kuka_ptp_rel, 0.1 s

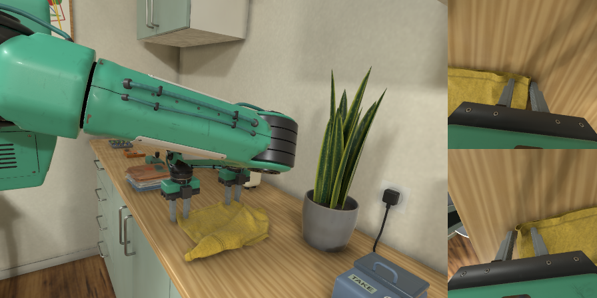R joints 77 11 -107 99 -106 73 1, 462 47 14, 0 0 -100, 100 3 0, 33. L joints 71 16 -90 66 75 -78 -36, 682 70 14, 0 0 -100, 100 4 0, 30. Torso joints 730. Camera 135 -647 436, 55 80 -25, 83 -55 8

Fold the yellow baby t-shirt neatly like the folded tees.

R: PTP_REL {A1 -0.01, A2 -0.01, A3 -0.03, A4 -0.01, A5 -0.08, A6 -0.01, A7 0.06}
L: PTP_REL {A1 0.00, A2 -0.04, A3 0.02, A4 -0.10, A5 0.06, A6 -0.03, A7 -0.11}
